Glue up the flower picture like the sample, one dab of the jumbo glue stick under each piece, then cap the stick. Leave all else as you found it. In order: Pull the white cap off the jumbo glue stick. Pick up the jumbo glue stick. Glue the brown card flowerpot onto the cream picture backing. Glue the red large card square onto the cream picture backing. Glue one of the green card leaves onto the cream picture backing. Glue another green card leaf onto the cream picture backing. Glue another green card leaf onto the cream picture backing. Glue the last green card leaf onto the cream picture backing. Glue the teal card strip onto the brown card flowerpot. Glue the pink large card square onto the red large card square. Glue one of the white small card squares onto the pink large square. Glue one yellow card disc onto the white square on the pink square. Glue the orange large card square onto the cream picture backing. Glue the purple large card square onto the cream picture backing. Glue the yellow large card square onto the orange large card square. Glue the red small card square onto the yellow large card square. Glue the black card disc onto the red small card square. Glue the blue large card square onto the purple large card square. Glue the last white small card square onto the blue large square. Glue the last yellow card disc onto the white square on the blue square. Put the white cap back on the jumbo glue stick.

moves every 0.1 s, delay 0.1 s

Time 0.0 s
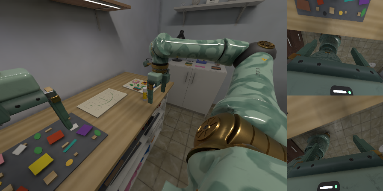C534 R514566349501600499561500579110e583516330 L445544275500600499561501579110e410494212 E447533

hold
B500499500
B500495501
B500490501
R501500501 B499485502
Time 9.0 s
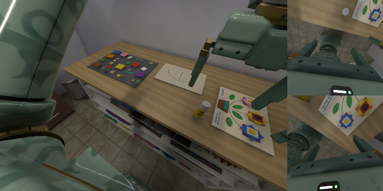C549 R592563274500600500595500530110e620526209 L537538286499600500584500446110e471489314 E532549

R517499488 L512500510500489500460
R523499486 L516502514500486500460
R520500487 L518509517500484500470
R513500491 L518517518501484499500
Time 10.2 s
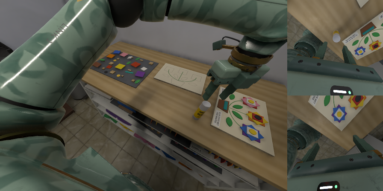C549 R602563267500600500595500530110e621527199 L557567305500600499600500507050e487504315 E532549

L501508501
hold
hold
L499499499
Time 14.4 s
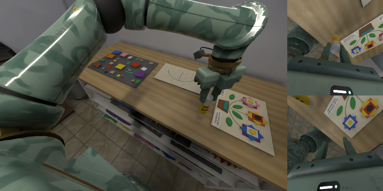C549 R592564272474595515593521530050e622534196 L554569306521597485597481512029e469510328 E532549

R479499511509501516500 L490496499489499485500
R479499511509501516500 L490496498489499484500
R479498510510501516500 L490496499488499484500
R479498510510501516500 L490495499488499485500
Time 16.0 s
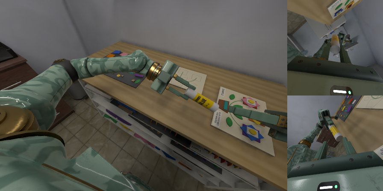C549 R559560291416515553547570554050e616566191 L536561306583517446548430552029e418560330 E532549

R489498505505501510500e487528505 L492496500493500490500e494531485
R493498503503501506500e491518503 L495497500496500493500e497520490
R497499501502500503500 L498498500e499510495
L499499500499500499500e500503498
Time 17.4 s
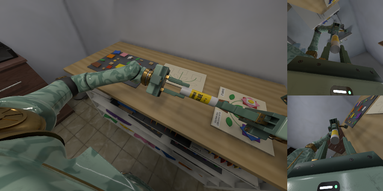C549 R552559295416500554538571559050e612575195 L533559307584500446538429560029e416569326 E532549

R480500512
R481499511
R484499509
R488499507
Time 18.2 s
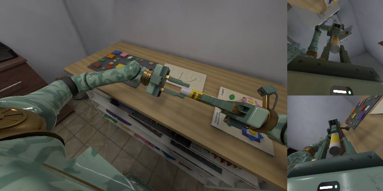C549 R542559301416500554538571559050e610577205 L533559307584500446538429560029e416569326 E532549

R500499500500500500460
R500500499500500500460
R500500499500500500490
R500500499500500500490
R500499499500500500490
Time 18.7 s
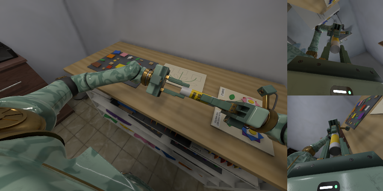C549 R542559301416500554538571559029e610577205 L533559306584500446538429560029e416569326 E532549

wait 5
R502500498 L497499501
R504500497 L495499502e497504497
R507500495 L492499504e495506496
R510499494 L490499506e493505495
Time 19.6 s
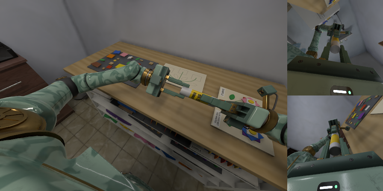C549 R543559300416500554538571559029e610577204 L532559307584500446538429560029e415570325 E532549

R509499494 L491499505e494504495
R506499495 L493499504e496504496
R506500496 L494500503e496504496
R506499496 L494500503e497504496
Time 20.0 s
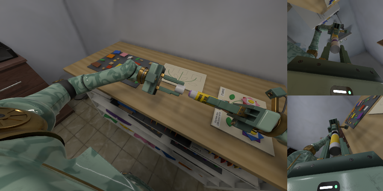C549 R546559298416500554538571559029e610576201 L528559309584500446538429560029e413572323 E532549

R505499496 L494500503e497504496
R504499496 L494499502e497503497
L497499501
R501500499
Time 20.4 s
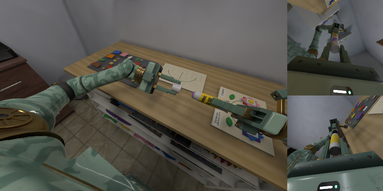C549 R548559297416500554538571559029e611576199 L526559311584500446538429560029e412573322 E532549

hold
hold
R501499499499500498500 L501501499501500502500
R504500497498500496500 L504504498503500504500
R508502495496500492500 L508507497506501508500
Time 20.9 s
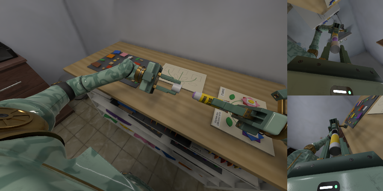C549 R549559297416502554540571558029e612574198 L527560310584502446540429559029e412572323 E532549

R511503494495500488500 L511510497509501512500
R513503493493500485500 L513512497510501514500
R515504493492501484500 L513513497511501515500
R516504492492501484500 L514513497511501516500
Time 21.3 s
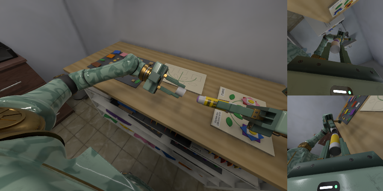C549 R554561294418523553552567552029e617564197 L532565309581523446553430549029e419564329 E532549

R516504492493500484500e509472498 L514513497511500516500
R516503492493500484500e507474499 L513513497511500515500
R517503492492501484500 L512512497511501515500
R517503491492501483500 L512512497511501515500
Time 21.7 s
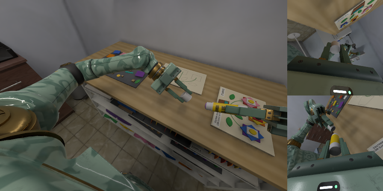C549 R561563291427547550568558544029e620553196 L538571308572550451568437537029e429555334 E532549

R517503492492500483500 L513513498511501516500
R517503492492500484500 L512512498512501516500
R517503491492500484500 L512511498512501515500
R517503491492500484500 L512511497511501515500
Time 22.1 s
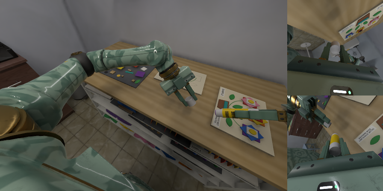C549 R568565287442569543581545538029e621546197 L543577307557572461582449525029e443546337 E532549

R517502491492501484500 L512511497511501515500
R518502491492501484500 L511511498511501515500
R518502491493500483500 L511511498511501515500
R518502491493500483500 L511511498511501515500
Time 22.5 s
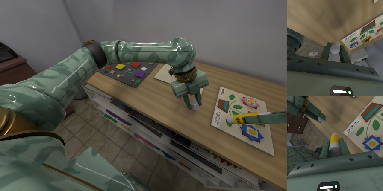C549 R576566284461586534590529532029e622539200 L549582307538589473592466517029e460537336 E532549

R518501491492500484500 L511510498511501515500
R518501491492500484500 L511509499511501515500
R518500491492501484500 L511510499511501515500
R517500491493501485500 L511517498511501514500
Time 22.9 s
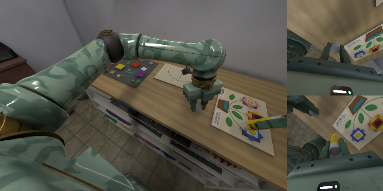C549 R584567280483596523595509530029e621533203 L554587306516598488598486511029e477529329 E532549

R515500492493500486500 L509523499510501513500
R511500494495500490500 L506525499506501508500
R506499497497501494500 L502524499503500503500
R502499498 L500517500
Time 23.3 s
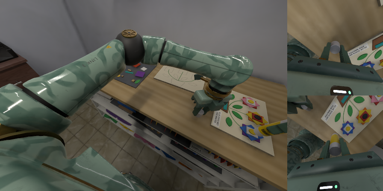C549 R590567277500599515596495529029e621529206 L557596306500600500600500509029e488531323 E532549

L500510500500500499521
L500504499
L499501499
hold
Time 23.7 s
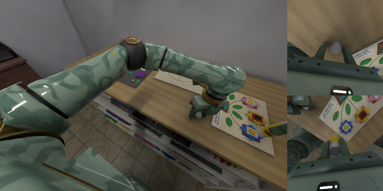C549 R591567277502599514596494529029e621529205 L557601306500600500600500509050e488533323 E532549

hold
hold
L500493500
L499485500
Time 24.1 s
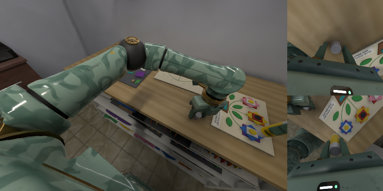C549 R591567277502599514596494529029e621529205 L557600306500600500600500509050e487533323 E532549

L496472501
L489465503
L474471510
L460484516
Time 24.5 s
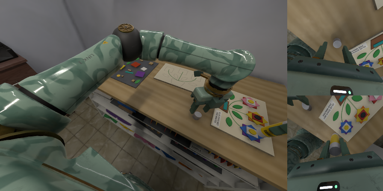C549 R591567277501599514596495529029e621529206 L552588308501600501600499509050e481524326 E532549

L453492519e455496521
L451496520e452500519
L450497520e451499515
L450496520e449500512
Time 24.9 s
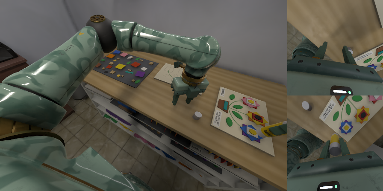C549 R591567277501599514596495529029e621529205 L531585317501600500600499509050e461523334 E532549

L450497520
L450497520
L450497520
L450497520
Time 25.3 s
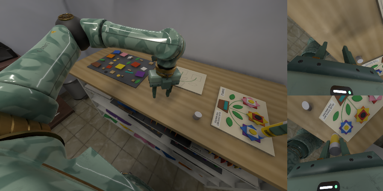C549 R591567277501599514596495529029e621529205 L510583326501600500600499509050e438523337 E532549

L450497520
L450497520
L450497520
L449497520
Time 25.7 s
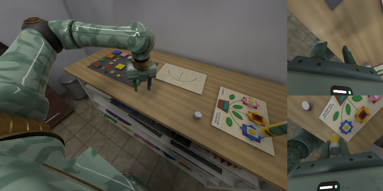C549 R591567277501599514596495529029e621529205 L489582335501600500600499509050e416525333 E532549

L450497520
L450497520
L450497520
L450497520
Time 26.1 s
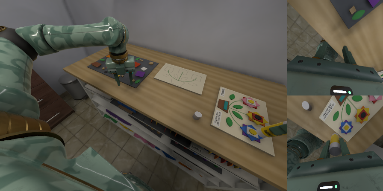C549 R591567277501599514596495529029e621529205 L469580344501600500600499509050e398529324 E532549

L453497519
L458497517
L469498513
L481499508
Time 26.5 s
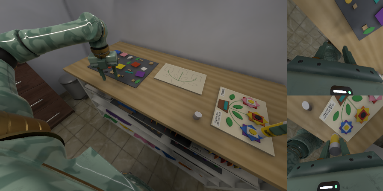C549 R591567277502599514596494529029e621529205 L452579351501600500600499509050e388532317 E532549

L491500503
hold
hold
hold
hold
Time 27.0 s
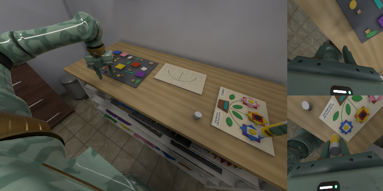C549 R591567277502599514596494529029e621529205 L449579352500600500600500509050e387532316 E532549

hold
B501501500
B504502500
B507503501
B509505501
B511506501
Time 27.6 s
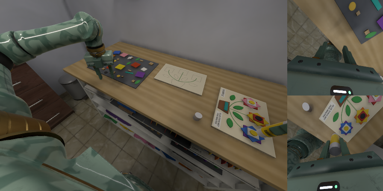C549 R591567277502599514596494529029e621529206 L449579352500600500600500509050e387532316 E532549

B513507502
B516509502
B518510502
B520511502
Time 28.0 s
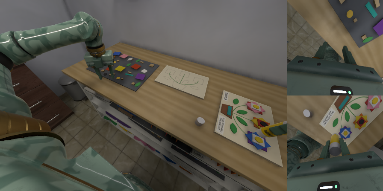C549 R591567277502599514596494529029e621529207 L449579352500600500600500509050e387532317 E532549

B521511502
B522512502
B523513503
B525514503
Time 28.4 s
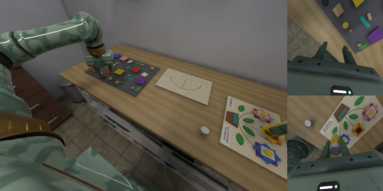C549 R591567277502599514596494529029e621529207 L449579352500600500600500509050e387532317 E532549

B525513503
B525513503
B525514502
B524514502
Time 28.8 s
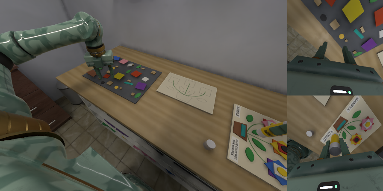C549 R591567277502599514596494529029e621529207 L449579352500600500600500509050e387532317 E532549

B523513503
B523512503
B522512502
B520511502
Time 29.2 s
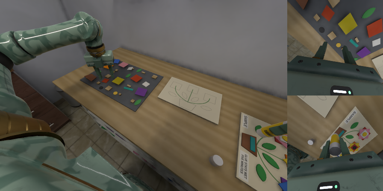C549 R591567277502599514596494529029e621529207 L449579352500600500600500509050e387532317 E532549

B518510502
B517509502
B515508502
B512507501
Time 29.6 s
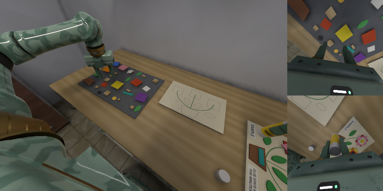C549 R591567277502599514596494529029e621529206 L449579352500600500600500509050e387532316 E532549

B510506501
B507504501
B505502501
hold
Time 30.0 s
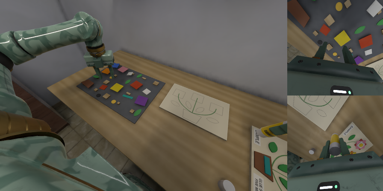C549 R591567277502599514596494529029e621529205 L449580352500600500600500509050e387532316 E532549

hold
hold
hold
hold
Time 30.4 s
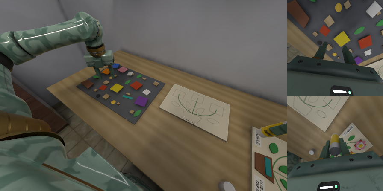C549 R591567277502599514596494529029e621529205 L449579352500600500600500509050e387532316 E532549

R494500503 L495499501500496500500
R487499507 L488499503500491500508
R476499514 L478500506500487500500
R468499520 L470500508500483500500
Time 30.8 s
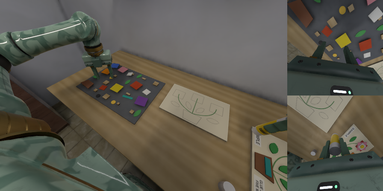C549 R585567280502599514596495529029e620528211 L444579354500600500598500520058e385533313 E532549

R464501523 L466501509500481500500
R463503523 L465503509500481500500
R462509523500499500500 L465507509500481500500
R462515524 L465512509500481500500
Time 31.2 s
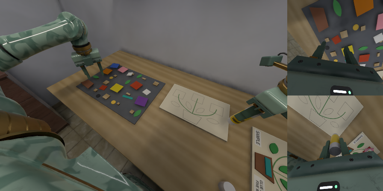C549 R572568289502599513596494529029e616526223 L431580357500600500590500544058e380535308 E532549

R463519523 L465516509500482500500
R465521522e480515534 L466519509500482500500
R470521519 L472519507500483501500
R475520515 L478517506500485501500
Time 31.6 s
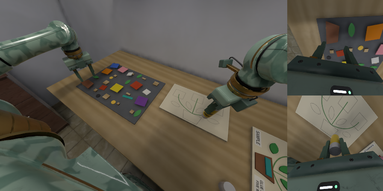C549 R555578300502599513595494530029e605530242 L416589362500600499572500569058e376537302 E532549

R485515509 L486513503501490500500
R492510504 L493508501501494500500
R498505501 L497503500
hold
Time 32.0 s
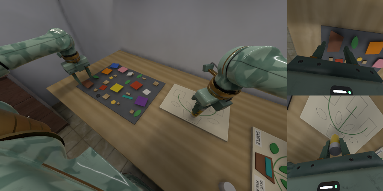C549 R550583303502599513595494530029e602534246 L411593363500600500564500577058e375538301 E532549

hold
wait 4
L500503499
L500506499
R499503500 L500508499
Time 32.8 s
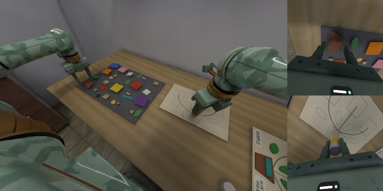C549 R550583303502599514595494530029e602534246 L411594363500600500564500577058e375538300 E532549

R499507500 L501509499
R499510499 L501509499
R499509499500499500500 L501507500500501500500
R499505499 L500503500
